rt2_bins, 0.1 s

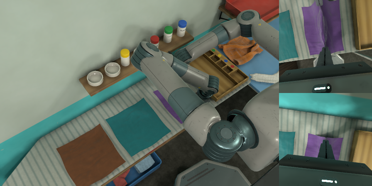R 602 32 59, 21 2 -98, 9 -100 0, 2. L 409 18 60, 20 2 -98, 9 -100 0, 2. Base. Camera -121 665 1312, 49 -29 -82, -49 -87 2

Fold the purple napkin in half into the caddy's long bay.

0 128 128 137 128 128 128 250 128 127 137 128 128 128 249 128 128 128
